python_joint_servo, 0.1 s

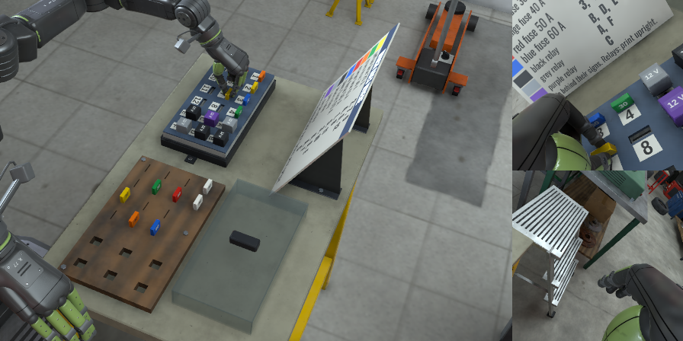R joints 114 36 -72 63 -104 94 -156, 597 -272 282, 0 0 -100, 100 0 0, 96, tips 15 -12 123, 21 106 124, 4 106 125, -13 107 122, -28 104 102. L joints 79 88 -69 94 82 -63 13, 465 525 46, 1 0 -100, -99 -11 -1, 0, tips 15 -37 123, 16 -54 126, 7 -45 63, -10 -43 56, -22 -42 51. Torso joints 246. Camera 1019 -614 1138, -26 63 -73, 89 45 7
right.servo_j([1.987, 0.633, -1.260, 1.097, -1.814, 1.639, -2.715])
right.gripper.move(0.096)
right.move_thumb(0.015, -0.012, 0.123)
right.move_index(0.021, 0.106, 0.124)
right.move_middle(0.004, 0.106, 0.125)
right.move_ring(-0.013, 0.107, 0.122)
right.move_little(-0.028, 0.104, 0.102)
left.servo_j([1.381, 1.543, -1.206, 1.639, 1.438, -1.105, 0.230])
left.gripper.move(0.000)
left.move_thumb(0.015, -0.037, 0.123)
left.move_index(0.016, -0.054, 0.126)
left.move_middle(0.007, -0.045, 0.063)
left.move_ring(-0.010, -0.043, 0.056)
left.move_little(-0.022, -0.042, 0.051)
torso.move(0.246)

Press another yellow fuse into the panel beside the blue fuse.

left.servo_j([1.381, 1.541, -1.205, 1.636, 1.438, -1.112, 0.227])
left.move_thumb(0.016, -0.041, 0.122)
left.move_index(0.017, -0.050, 0.124)
